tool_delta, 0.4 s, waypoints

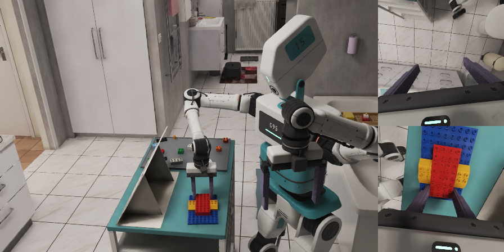R 7 991 1307, 0 100 0, -100 0 4, 62. L 239 618 775, 0 100 0, 99 0 10, 128. Base. Camera 1016, -2 44 90, 100 6 0

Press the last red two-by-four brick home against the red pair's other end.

R500499501501500500511 L500500499 B500500500
